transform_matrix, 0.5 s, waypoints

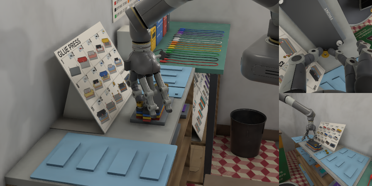R 465 198 76, -1 -2 -100, -93 36 0, 13, tips 0 -19 175, 30 98 175, 0 17 176, -30 94 176. Base. Camera -162 1225 616, 49 -78 -39, -85 -52 -1
matrix: -0.364 -0.932 -0.005 0.465 -0.931 0.364 -0.018 0.198 0.019 -0.002 -1.000 0.076; gripper: 0.013; thumb: 0.000 -0.019 0.175; index: 0.030 0.098 0.175; middle: 0.000 0.017 0.176; ring: -0.030 0.094 0.176
base: 0.000 0.000 0.000

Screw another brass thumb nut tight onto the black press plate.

matrix: 0.127 -0.992 0.003 0.469 -0.992 -0.127 -0.007 0.208 0.007 -0.002 -1.000 0.076; gripper: 0.023; thumb: 0.000 -0.024 0.175; index: 0.030 0.099 0.175; middle: 0.000 0.021 0.177; ring: -0.030 0.095 0.175
